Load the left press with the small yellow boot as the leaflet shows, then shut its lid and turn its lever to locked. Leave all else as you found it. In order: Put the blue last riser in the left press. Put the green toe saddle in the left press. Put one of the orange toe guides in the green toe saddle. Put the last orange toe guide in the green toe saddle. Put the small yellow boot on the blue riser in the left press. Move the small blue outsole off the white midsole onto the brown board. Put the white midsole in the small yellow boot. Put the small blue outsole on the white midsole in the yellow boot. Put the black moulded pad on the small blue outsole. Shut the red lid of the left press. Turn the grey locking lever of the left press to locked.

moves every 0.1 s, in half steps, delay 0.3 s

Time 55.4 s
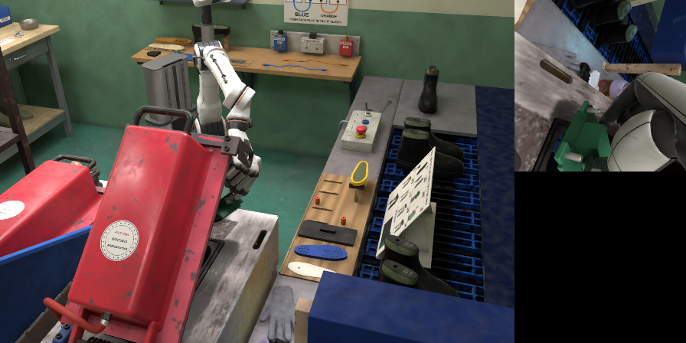C531 R467717574442577473569528433020t522537677i523592678m510564589r486560579l469560572e450654710

R416544414482480493500
R423548415484480494500
R435548417487478494500
R447538424487476494500
R456530432486476495500
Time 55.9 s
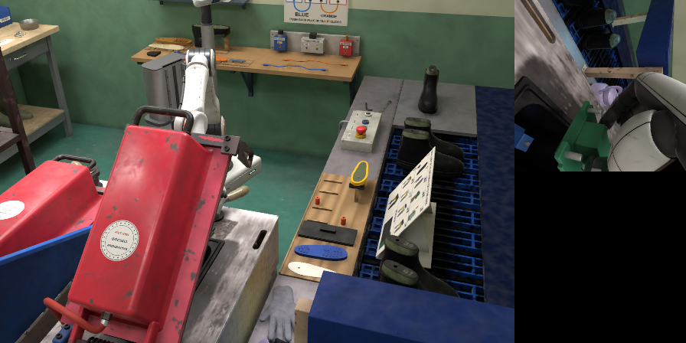C531 R446726549458575449585511448020t522537677i522592678m510564589r485561580l469560572e444658698

R468516448486482495500
R481506467490488496500
R492500485494492498500
hold
R500494500
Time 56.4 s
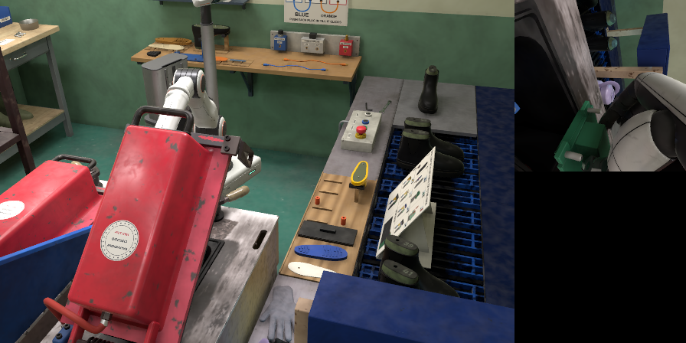C531 R434737529474571435594502465020t522537677i522592678m510564589r485561580l469560572e435669680

R500494503497500500500
R500496503
hold
hold
hold
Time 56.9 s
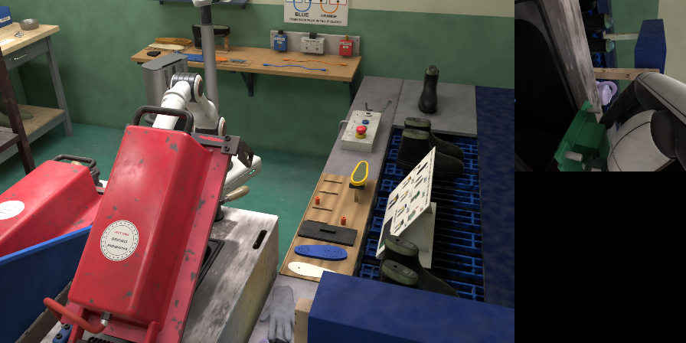C531 R433737526477570432595500468020t522537677i522592678m510564589r485561580l469560572e433671677

hold
R503494505
hold
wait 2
R498500499
R495504493
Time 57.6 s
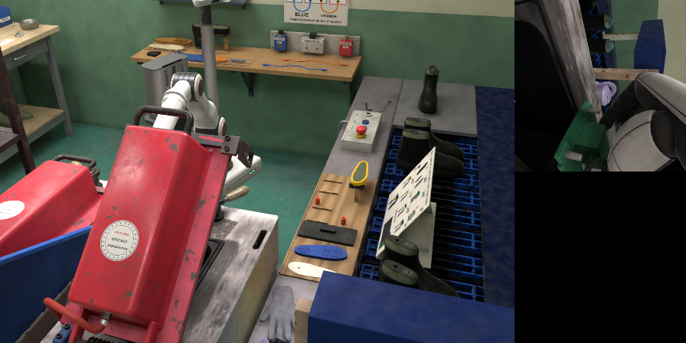C531 R433737526477569432595500468020t522537677i522592678m510564589r485561580l469560572e434670678

R492510482497502500500
R487514473494502500500
R483522461492500501500
R478528455492500501500
R479526458490500499500
R480520462487500499500
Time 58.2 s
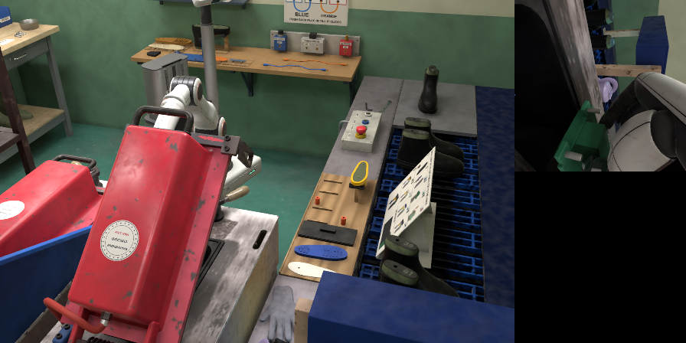C531 R431740522476568431594500467020t522537677i522592678m510564589r485561580l469560572e433674674

R484512473487500499500
R489508482490500499500
R492504491
R494506498
R496508502
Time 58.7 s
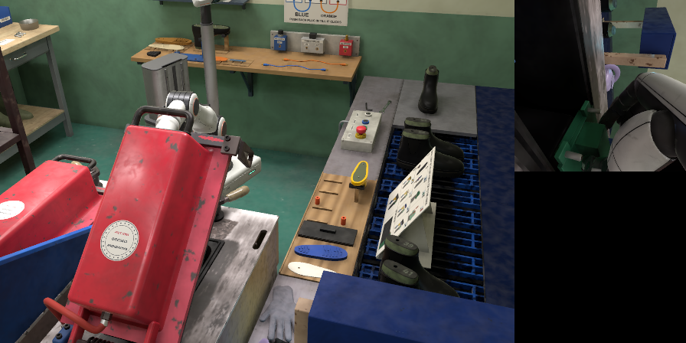C531 R426748510476563426594497467020t522537677i522592678m510564589r485561580l469560572e429683665

R497508503t500526492
R498504499
R501500493502500501500
R502500489511500502500
R503500487523500504500i504473491
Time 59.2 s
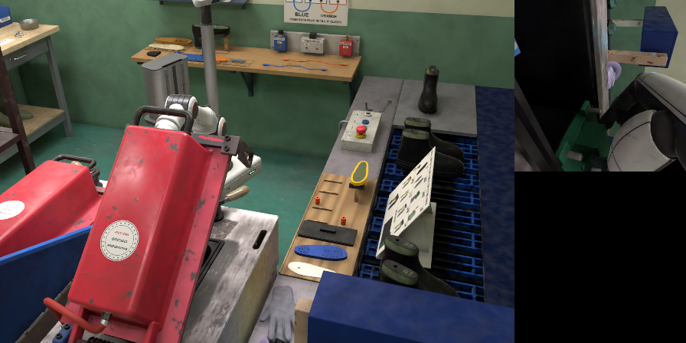C531 R426750509477561424595496468019t522538677i522592678m510564589r485561580l469560572e429685664

R501504493519502503500
R497506503507502501500
R498506506
R499506504
R500504503
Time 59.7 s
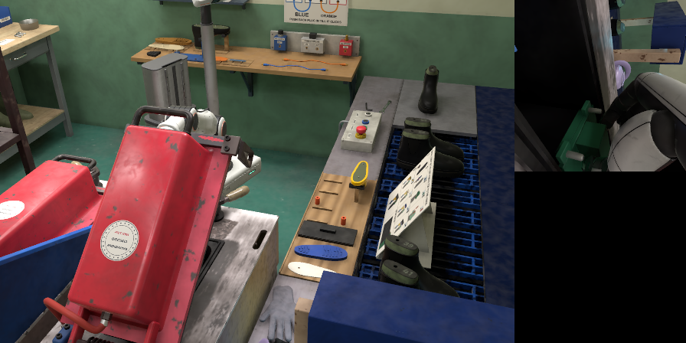C531 R426752506476569432595502468019t522537676i522592678m510564589r485561580l469560572e429694658

hold
hold
R500496503t500516496i502484495
Rt500503499i500497499
R500494503t500499500i500501500
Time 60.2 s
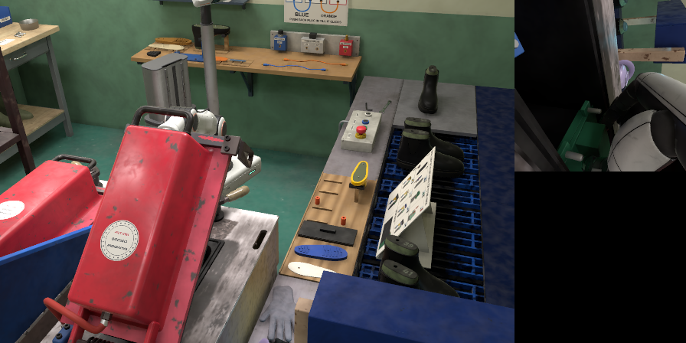C531 R426755506475570433594502467020t522537676i522592678m510564589r485561580l469560572e429694658

Rt500499500i500501500
R502488510t499498500i500502500
R505484518i500502500
R511472533t499493500i500509500m500499505r500498503l501498503
R516460549501500498500t500493500i500509500m500497510r501496505l500498504
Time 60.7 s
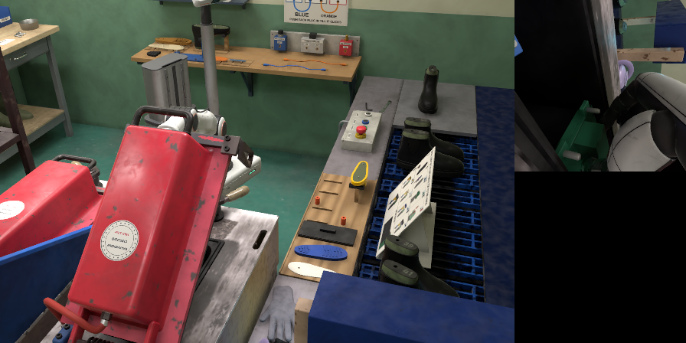C531 R426754506475569432594502467023t522535677i522594678m510564589r485561580l469560572e429694658

R527452566t500495500m499497510r500497509l501497508
R541454578504502498500t501500500i500502500m499499510r500499505l501499504
R562466581509506502500t500501500m499500507r500500503
R578480578513508506500m500500503r500500503l500500502
R585488576515508508500m500501503
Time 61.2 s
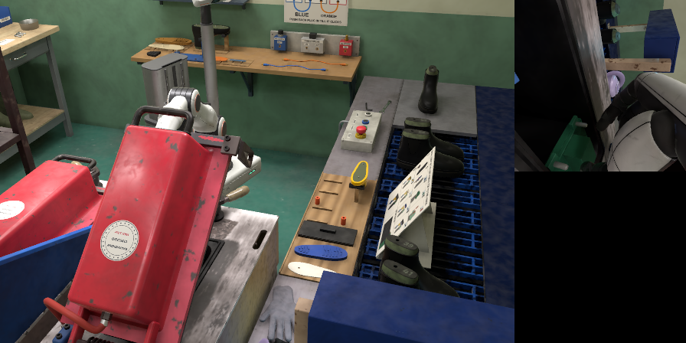C531 R430745518475569432594501467033t521528677i522604678m509561599r486557587l469557579e431680668

R585486576513508506500r500500503
R586486575512508505500r500500503l501500502
R589486575512506505500r500500503l501500502
R587488573510506504500
R587488573509508502500l500499502
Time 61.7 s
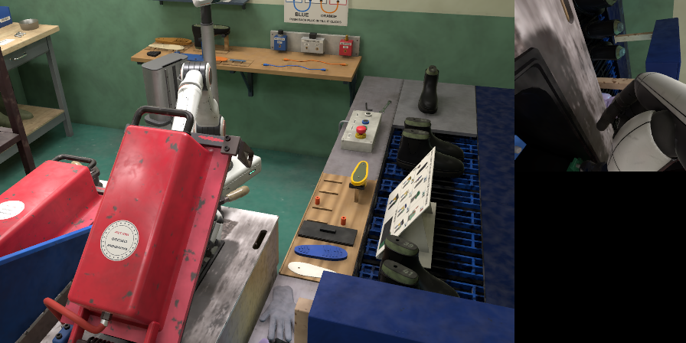C531 R450740539468574441592509461033t521529677i522604678m509562605r486557591l469557581e441664686

R587490573509508502500
R589490572507506501500l501499501
R586494572507506501500
R586498572506508500500
R586500572504508498500
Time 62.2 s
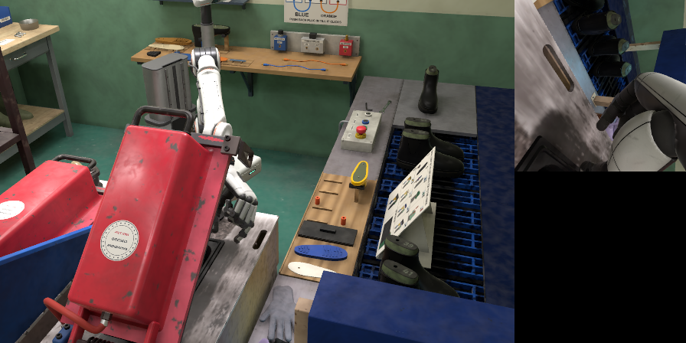C531 R474738560462576448589515456033t521529677i522604678m509562605r486557593l469556584e449656701

R584502574504508498500
R585508576504510498500
R583512575501510498500
R580516572500510497500
R580520575498510496500
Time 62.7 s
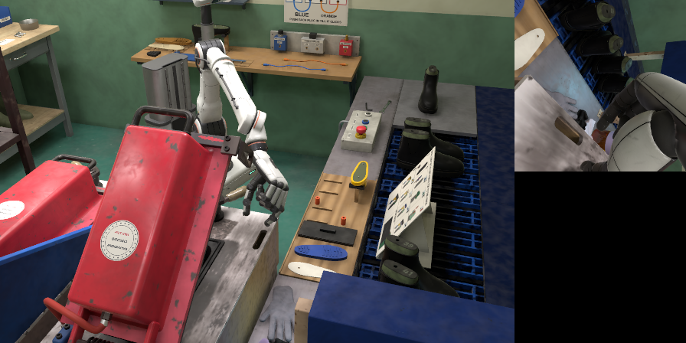C531 R494738578459578453586516451033t521529677i522604678m509562605r486557594l470555584e452653713

R579528577497510495500
R577530575495508493500
R576534574495508490500
R574538573494508489500
R573544572492506488500
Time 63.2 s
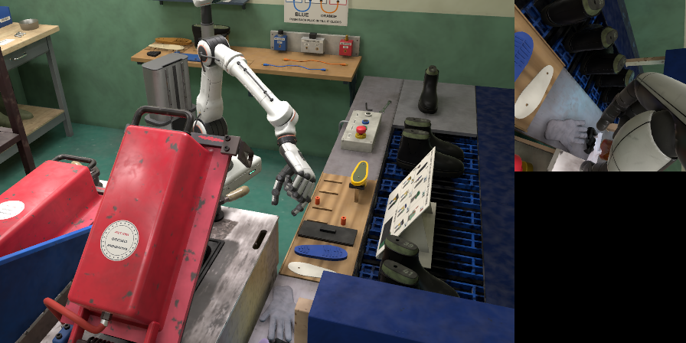C531 R519744600456578456581512442033t521529677i522604678m509562605r486557594l470555584e455652719

R571546570492506488500
R571548570493504486500
R570550569493502483500
R566554571495502482500
R564556569496500480500
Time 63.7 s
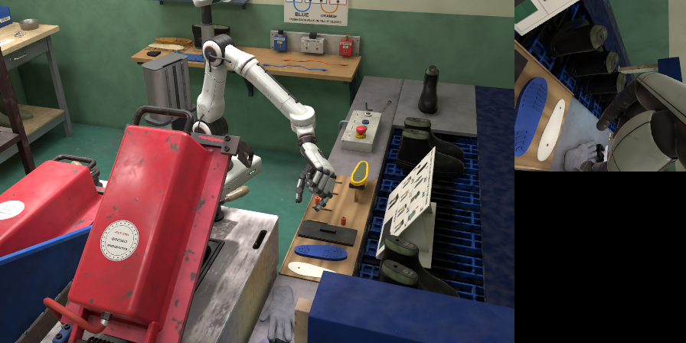C531 R539755620461579453577500436033t521529677i522604678m509562605r486557593l470555584e460653721

R563558568497498479500
R560558565498498477500
R558560564501498477500
R555556561503498479500
R548550552504500480500
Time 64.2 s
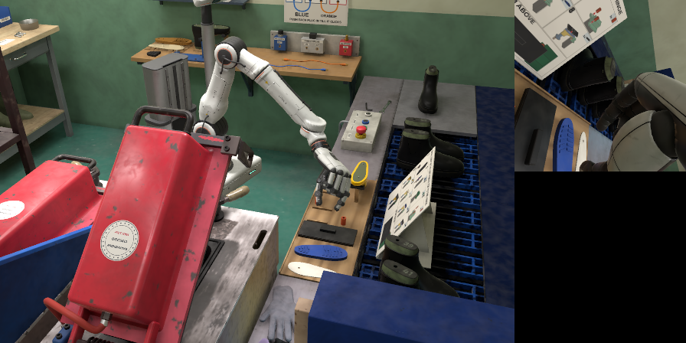C531 R558771639474582449575484436033t521529677i522604678m509562605r486557593l470555584e470655721

R537538540504500483500
R523526525502498489500
R512514516501498493500
R506506508
hold
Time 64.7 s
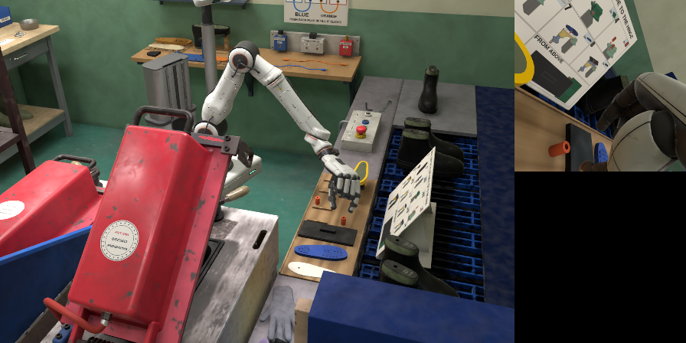C531 R572784653489586451571472436033t521529677i522604678m509562605r486557594l470555584e482660722

R498498499501500498500
hold
hold
hold
hold
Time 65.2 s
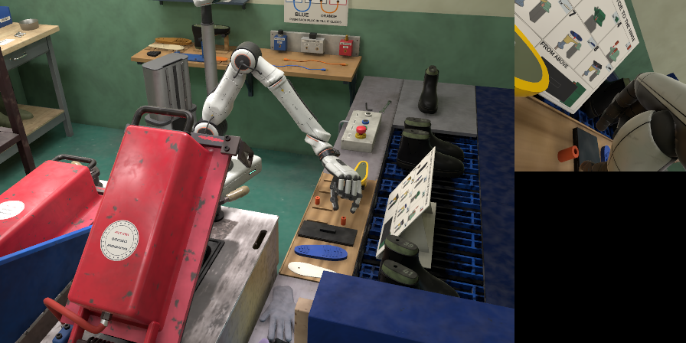C531 R573786654491587451571471436033t521529677i522604678m509562605r486557594l470555584e484661722

R496498499
R494496498
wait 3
R498502499t500505500i499494500
R498504499t500511500i499488500
R498504499t500512500i500487500
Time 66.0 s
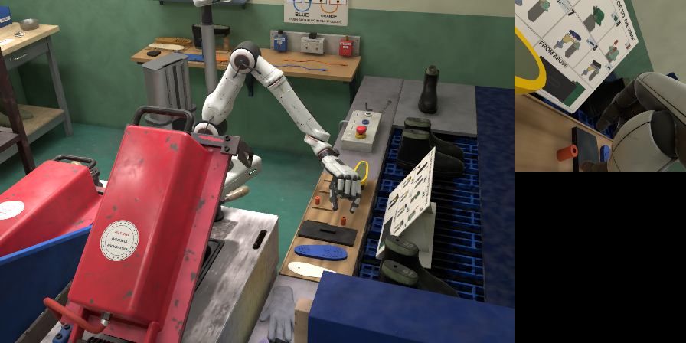C531 R573786654491587451571471436033t521529677i522604678m509562605r486557594l470555584e483661722

R500504500t500509500i500493499
R500508500t500503500i500496499
R500512500t500498500i500498500
R500514500t501503499i501492499m500500499r500500499l500500499
R500516500t500501500i500499500m500499500r500500501l500500501
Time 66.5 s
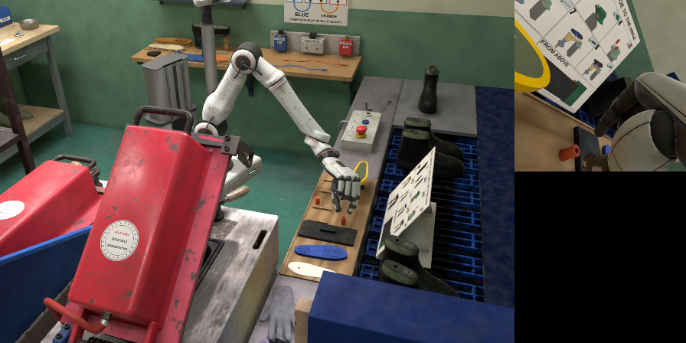C531 R573787654491587451571471436014t521541677i522592678m509562605r486557594l470555584e484661722

R500518500t500507499i500494499m500500499r500500499l500500499
R500522500t499500501i499503501m500500501r500500501l500500501
R499522502
R499518502
R497514500t500499500i500502500
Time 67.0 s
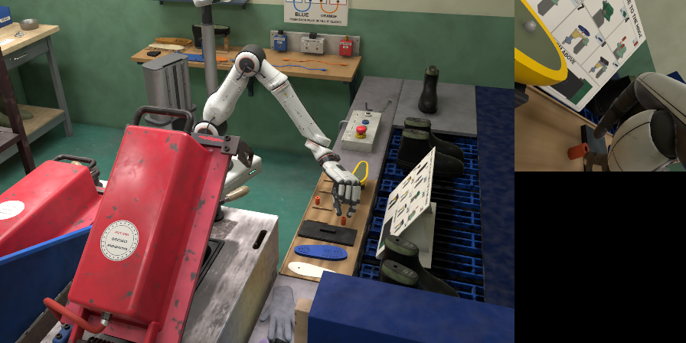C531 R574792654491587451571471436008t522545676i522586678m509562605r486557593l470555584e488663721

R498512499
R498508499
R497506500
R497504500
R497504500
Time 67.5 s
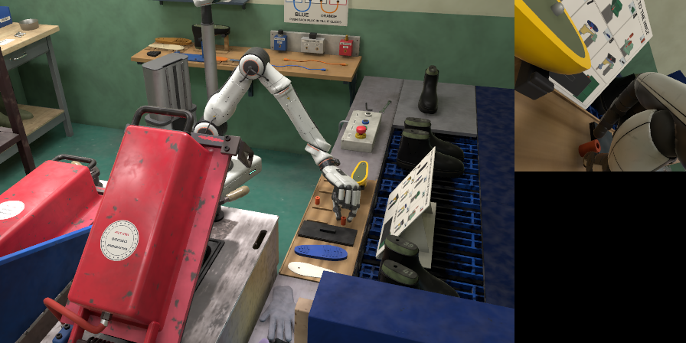C531 R574797654491587451571471436012t521543677i522589678m509562606r486557594l470555585e492666720

hold
hold
Rt500505500i500495500
hold
Rt500505500i500494500
Rt501505500i501494500
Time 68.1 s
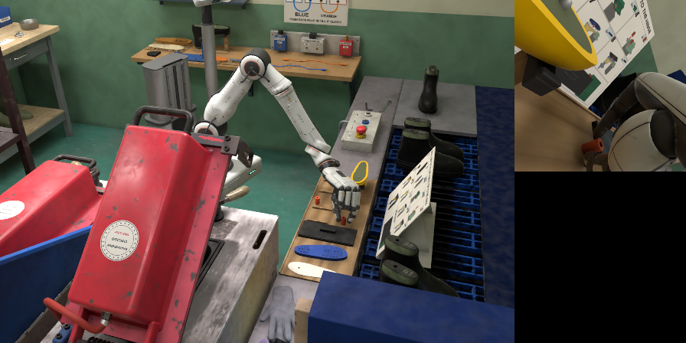C531 R574798654491587451571471436011t521543677i522589678m509562606r486557594l470555585e492666719

Rt501503499i501497499m500500499r500500499l501500499
Rt501506498i501494498m500500497r500500497l501500497
Rt501509497i501492497m500499495r500500496l501501496
Rm500500495r500500496
Rt501509498i501492498m500500495r500500496l501501496
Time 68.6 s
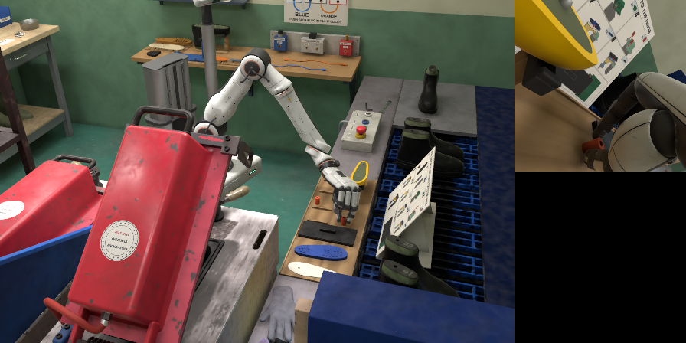C531 R574798654491587451571471436005t521547677i523584679m509562605r486557594l470555585e492666719

Rm500500495r500500496
Rm500500496r500500496l501501497
Rm500500496r500501496l500501497
R497496500m500500496r500501496l500501497
R497492500
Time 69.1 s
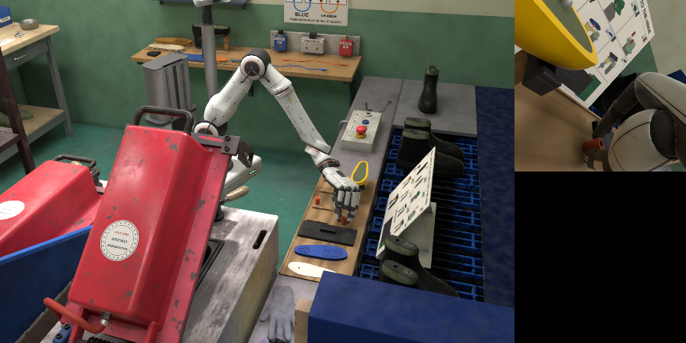C531 R574798654491587451571471436004t521548677i522583678m509562598r486557587l470557579e493666719

R498484499m500500496r499501496l500501497
R498476499
R497470500m500501496r499501497l500501498
R497466500r500502498
R497472500
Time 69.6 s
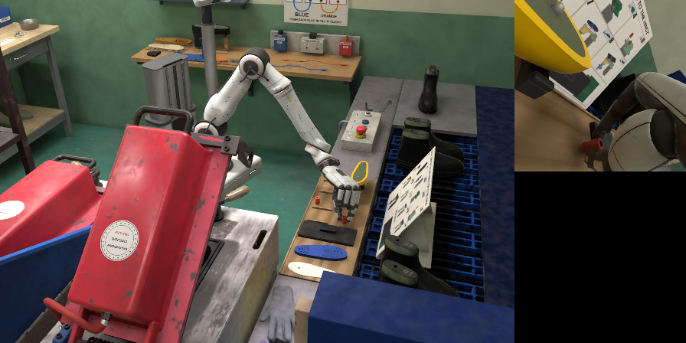C531 R574796654491587451571471436004t521548677i522583678m509563592r486558582l470558574e491666720

R497482500
R497490500
hold
hold
hold
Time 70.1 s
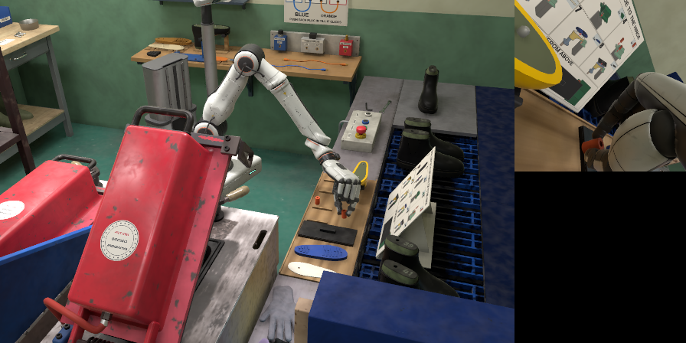C531 R574790654492587451571471436004t521548677i522583678m509564589r486560580l469559573e487663721

R495492493497502500500
R489486485
R478478473497506503500
R466468460497508503500
R458456445495512503500
R447448433493514505500
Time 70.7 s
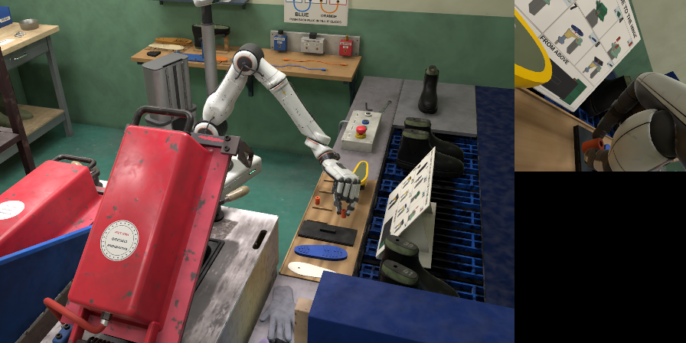C531 R572788651490586450570470435004t521548677i522583678m509564589r486560580l469559573e486662721

R445444426493516505500
R445444426493516505500
R444442424493518505500
R442442423493518505500
R441444425495518503500
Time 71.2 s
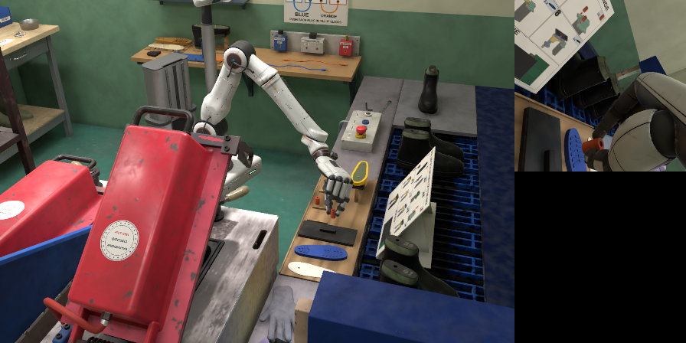C531 R560775634481583448563470429004t521548677i522583678m509564589r486560580l469559573e478659719

R441446425495516503500
R439446423496516505500
R438448425496518505500
R437450424496518502500
R434452424496516502500
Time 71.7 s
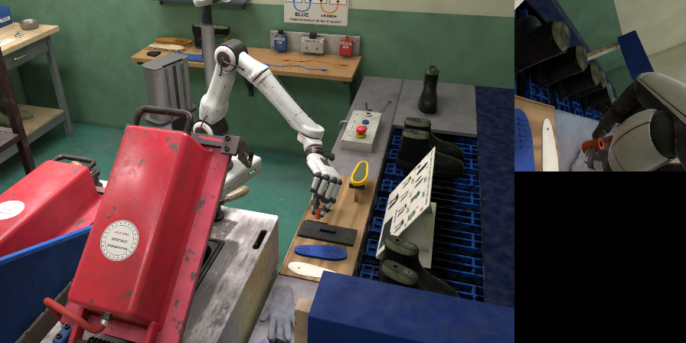C531 R545762616471581448554469422004t521548677i522583678m509564589r486560580l469559573e471656716

R431454424496516502500
R431458427496516502500
R428460427497516503500
R427462428497516503500
R423466427497516503500
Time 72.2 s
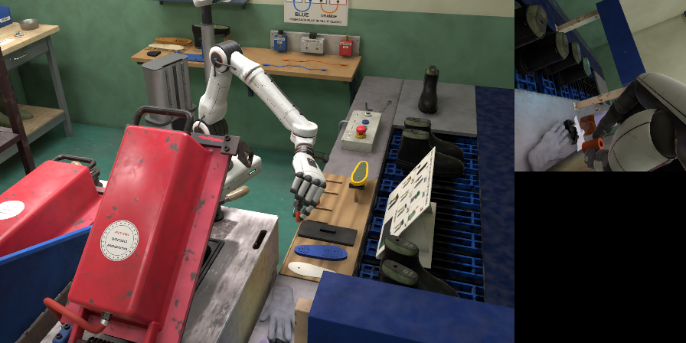C531 R526748592461579453540468414004t521548677i522583678m509564589r486560580l469559573e466656713

R421470429499516502500
R419474429499516502500
R419476432499514502500
R416480432499514502500
R412484434500514500500
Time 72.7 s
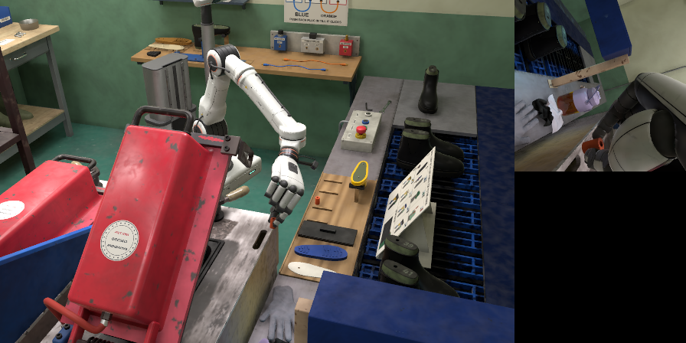C531 R507740574454578459528469409004t521548677i522583678m509564589r486560580l469559573e464657706

R411490435500512500500
R411492438498512499500
R411496438500512497500
R408500438501512498500
R408506438500512497500
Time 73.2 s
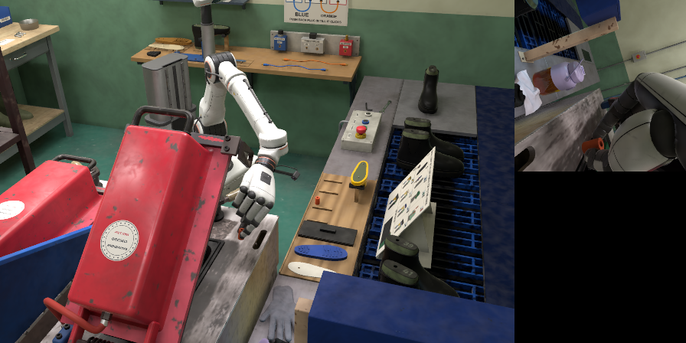C531 R482735554448579467515471406004t521548677i522583678m509564589r486560580l469559573e462660697

R408508438500510497500
R411510438498510496500
R413514432498508493500
R421518429498506490500
R428518427496506489500
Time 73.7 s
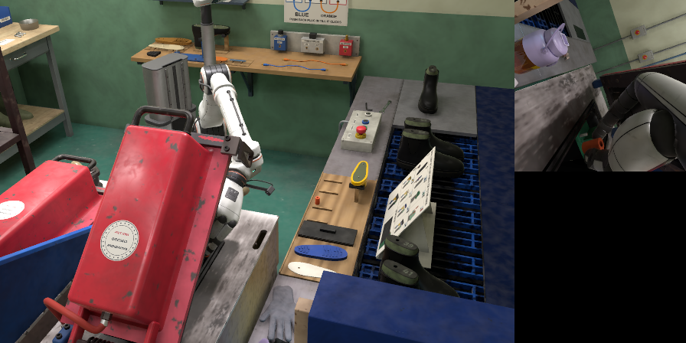C531 R457737537447581475503473404004t521548677i522583678m509564589r486560580l469559573e458666684

R449516434494504492500
R465514443494502492500
R482508460492500493500
R491504476
R498500490496500499500
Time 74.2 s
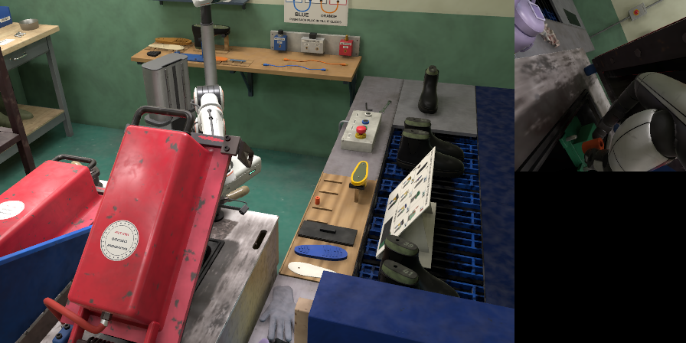C531 R439742518453586478495473404004t521548677i522583678m509564589r486560580l469559573e453679668

hold
hold
hold
hold
hold
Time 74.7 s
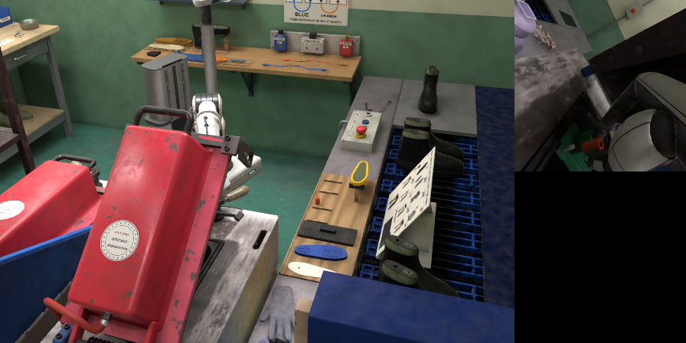C531 R437744513456587477493471405004t521548677i522583678m509564589r486560580l469559573e451684663

R503496505
hold
hold
hold
hold
R502500501
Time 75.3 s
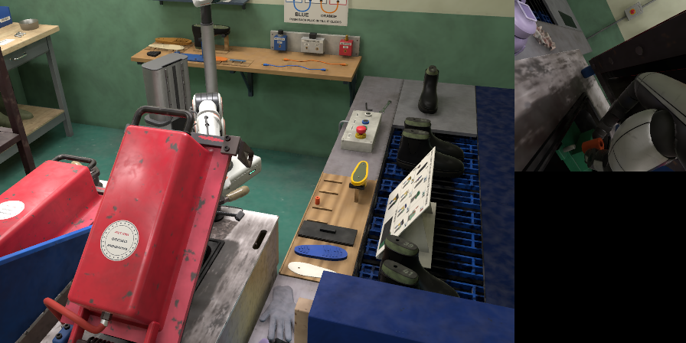C531 R438743513456586476493470405004t521548677i522583678m509564589r486560580l469559573e452684664

R503504500503500500500
R503506497506500500500
R503506497
R503506497503500500500
R504506498504500501500
R505508497504500501500
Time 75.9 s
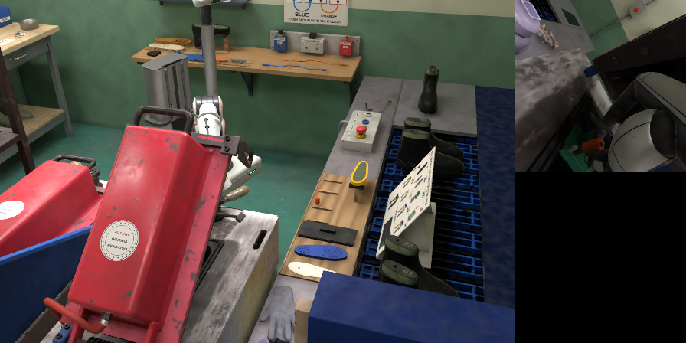C531 R438745513456587479493473404004t521548677i522583678m509564589r486560580l469559573e452686662

R505508497504500501500
R503504497503500500500
R497504497
R494504498
R491504498500500500500
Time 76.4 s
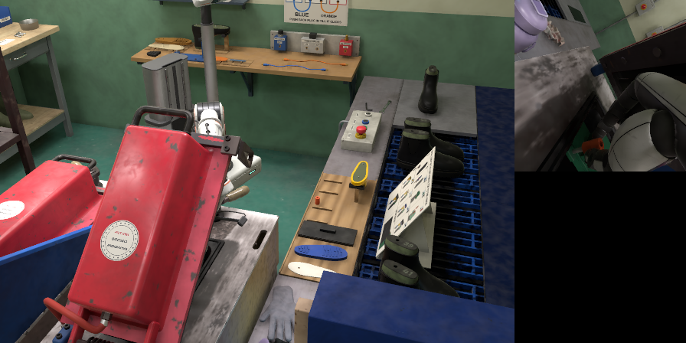C531 R439747512455588482494476403004t521548677i522583678m509564589r486560580l469559573e453691659

R491504498
R494506500
R500508503
R502506504
R500508503
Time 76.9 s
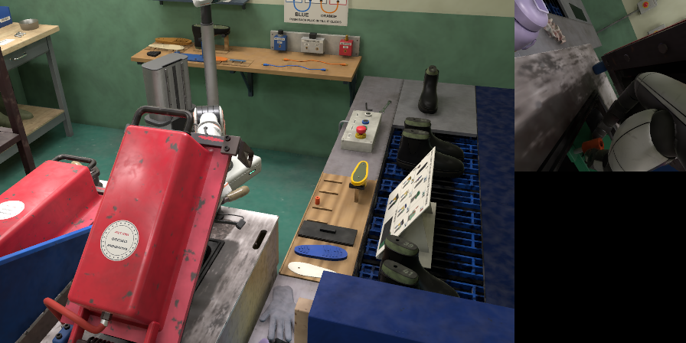C531 R438749510455588483493478403004t521548677i522583678m509564589r486560580l469559573e452693658

R500508503
R500508503
R500506503
R500506503
R500504503
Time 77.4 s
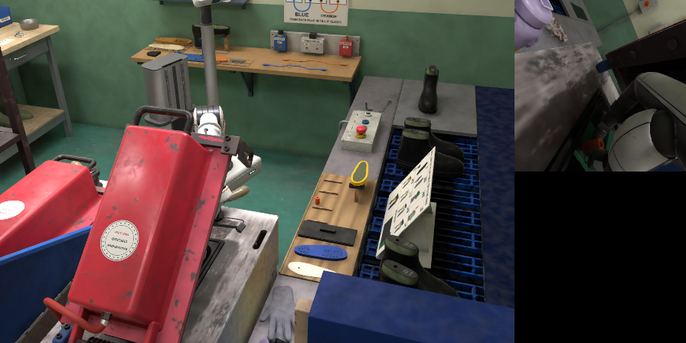C531 R438752510455588483493477403004t521548677i522583678m509563589r486560580l469559573e452693658

hold
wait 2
Rt501505499i501496499
R500494503t499500500i500499500
Rt500499500i500501500
R500494503t500498500i499502500
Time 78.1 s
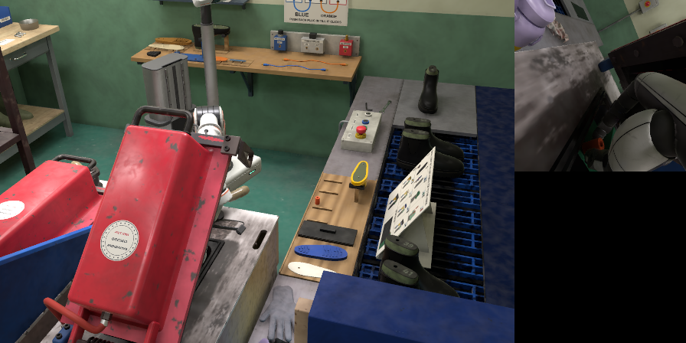C531 R438754510455588483493477403004t521548677i522583678m509563589r486560580l469559573e452693657

R500486503500500497500i500502500
R500474506498500496500t500498500i499503500
R503458521494500498500t500493500i499509500m500499506r500500504l500499502
R511450539491502498500t501493500i499509500r500498505l501496505
R524450566497508492500m500499511r500496507l501497507
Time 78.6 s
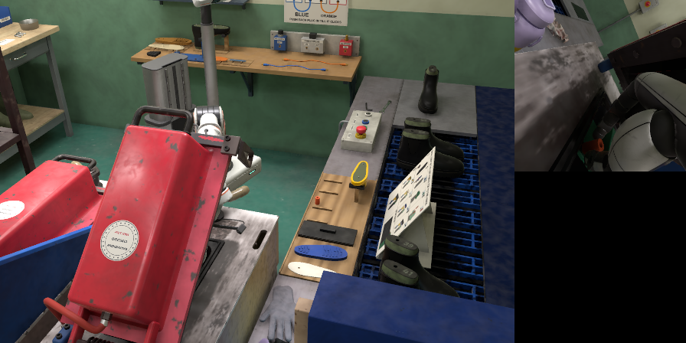C531 R438753510456588483493478403008t521545677i522585678m509563589r486560580l469559573e452693658

R533460587505516486500r500498508l500499504
R539472598513522482500m499501506l500500502
R542482601520524477500m499500503r500501505l500500502
R545488600524526473500m499500503r500500503
R548488600525526471500m500500503r500500503l501500502
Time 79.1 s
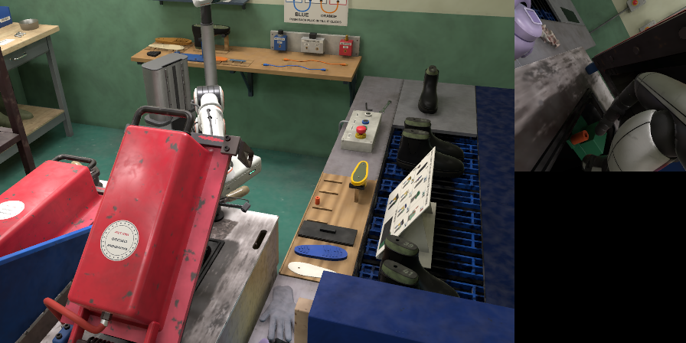C531 R443742523461590482486475404019t521538677i521595679m510562600r486556587l469556579e453677670

R554490600526526473500m500500503l501500502
R556490600525526474500l501500503
R561490598525526474500
R563488598527526475500
R566490595528524477500
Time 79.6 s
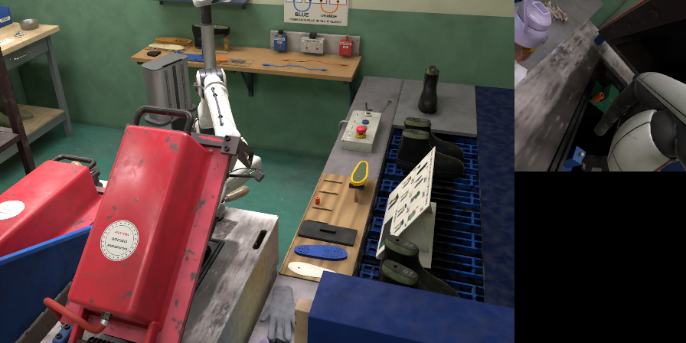C531 R456739551481598505461497408019t521538677i522595679m509562604r486557593l470556582e455668682

R571490591528524477500
R576492590527526478500
R577492588527528481500
R581496587529528485500
R581498584529526488500
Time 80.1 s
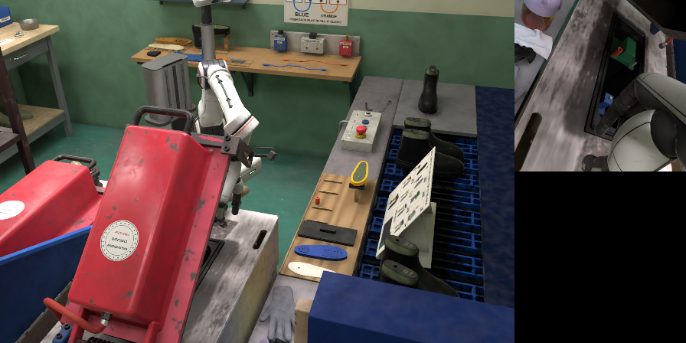C531 R472736575504597525444523420019t521538677i522595679m509562605r486557594l470556584e456663689

R585502585526528491500
R585506582527530494500
R587512583527530500500
R586518581526530504500
R587524583525532508500
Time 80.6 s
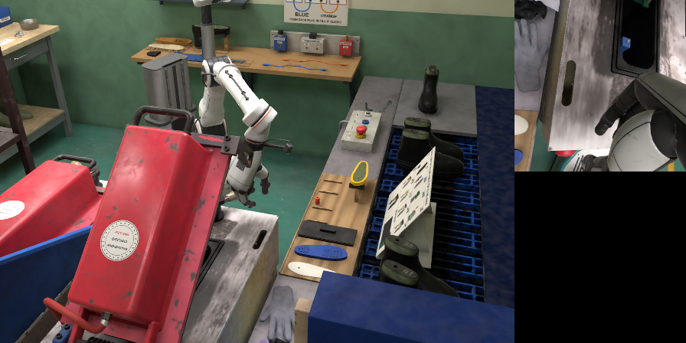C531 R497735601527587541429547447019t521538677i522595679m509562605r486557594l470556584e460662692

R584530584524532513500
R579534582521532516500
R575540581518532519500
R569544582516530522500
R562548581515530526500
